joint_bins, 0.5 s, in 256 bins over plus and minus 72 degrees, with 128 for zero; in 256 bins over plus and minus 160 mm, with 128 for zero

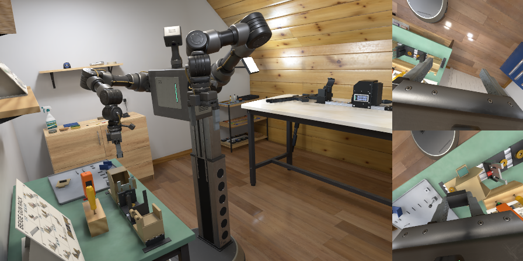R joints 103 2 -111 104 -67 8 -143, 454 -24 1084, 0 0 -100, 44 90 0, 41. L joints -4 124 9 119 -75 31 127, 353 514 1281, 0 0 -100, 0 100 0, 110. Torso joints 894. Base. Camera 995 1217 1527, -62 -73 -27, -74 67 -9

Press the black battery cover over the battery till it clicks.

115 117 119 119 135 117 109 70 128 128 128 128 128 128 128 255 128 128 128 128
